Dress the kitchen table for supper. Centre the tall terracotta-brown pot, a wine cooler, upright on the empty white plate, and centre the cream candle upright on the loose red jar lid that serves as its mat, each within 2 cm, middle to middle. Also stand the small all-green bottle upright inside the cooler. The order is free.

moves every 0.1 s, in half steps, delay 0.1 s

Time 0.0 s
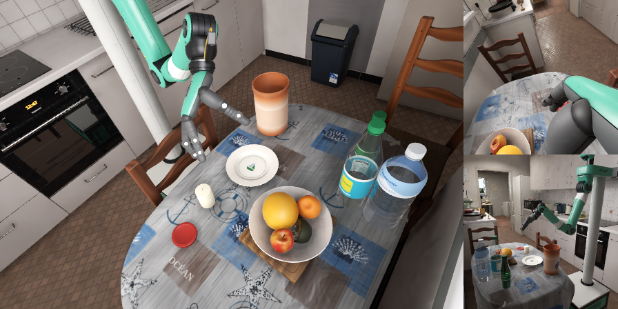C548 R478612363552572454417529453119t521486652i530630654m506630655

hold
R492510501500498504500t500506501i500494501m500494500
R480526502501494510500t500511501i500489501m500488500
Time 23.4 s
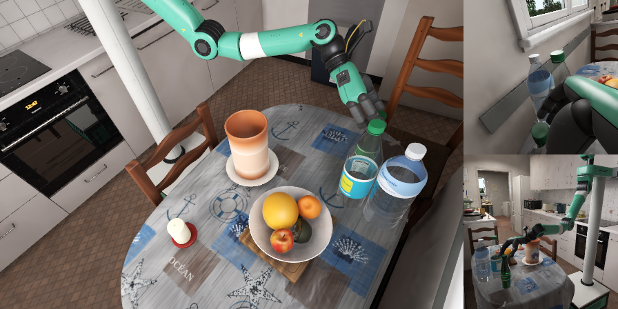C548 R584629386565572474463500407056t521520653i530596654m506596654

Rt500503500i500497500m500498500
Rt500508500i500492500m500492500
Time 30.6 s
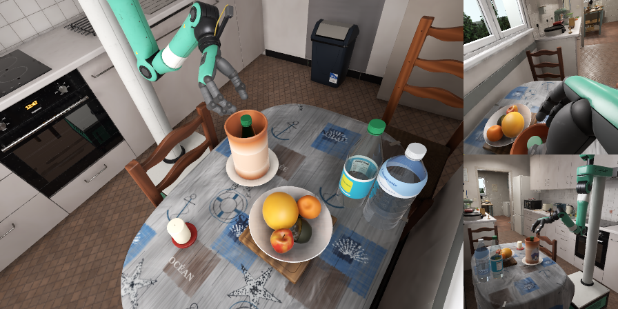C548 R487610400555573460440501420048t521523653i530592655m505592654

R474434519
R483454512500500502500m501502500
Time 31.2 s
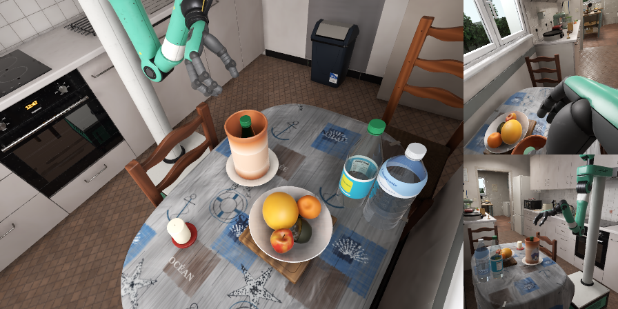C548 R482597403555574460440501420061t521517653i530598655m506599654

hold
hold
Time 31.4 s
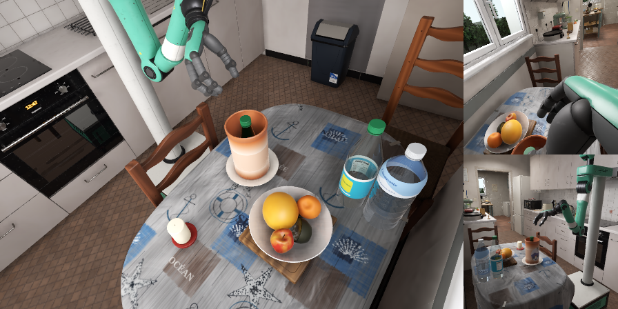C548 R482597403555574460440501420061t521517653i530598655m506599654

hold
hold
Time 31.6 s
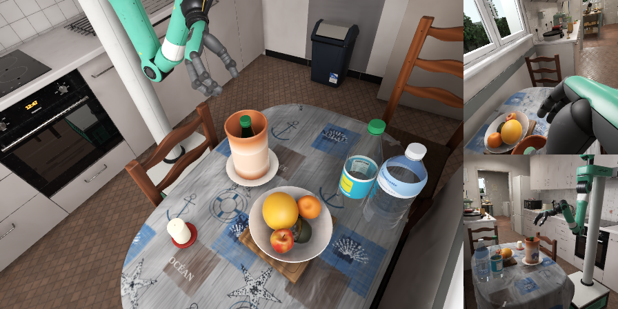C548 R482597403555574460440501420061t521517653i530598655m506599654

hold
hold
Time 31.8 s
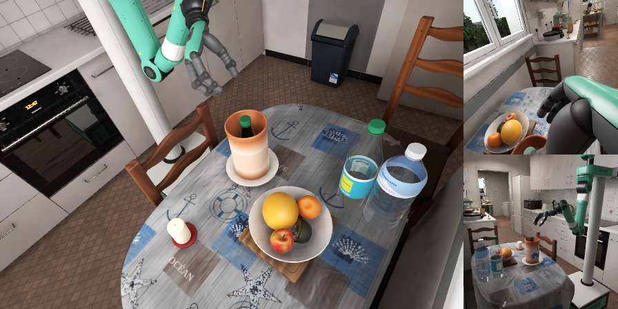C548 R482597403555574460440501420061t521517653i530598655m506599654

hold
hold
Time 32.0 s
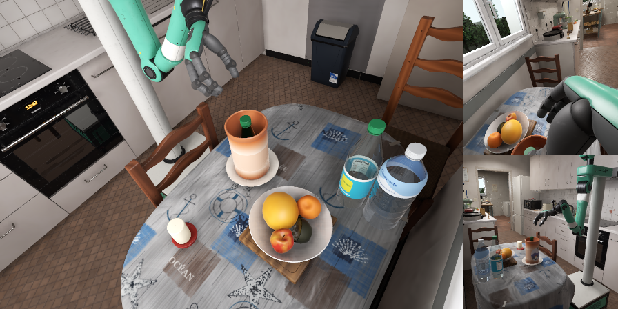C548 R482597403555574460440501420061t521517653i530598655m506599654

hold
hold
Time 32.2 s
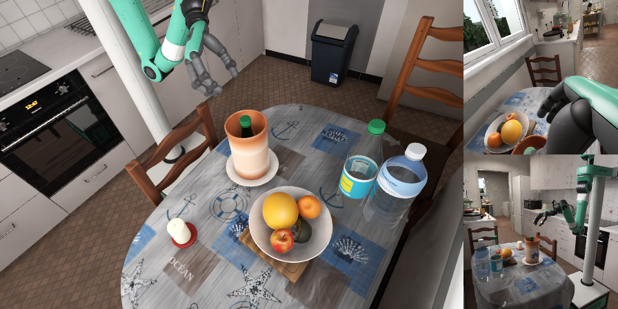C548 R482597403555574460440501420061t521517653i530598655m506599654

hold
hold
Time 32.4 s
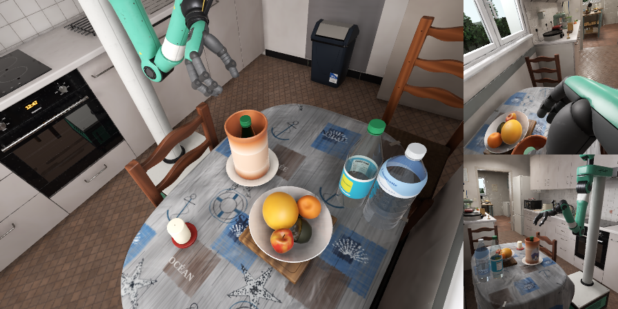C548 R482597403555574460440501420061t521517653i530598655m506599654

hold
hold
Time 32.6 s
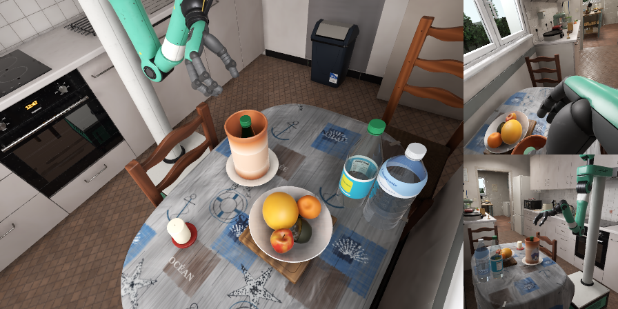C548 R482597403555574460440501420061t521517653i530598655m506599654

done
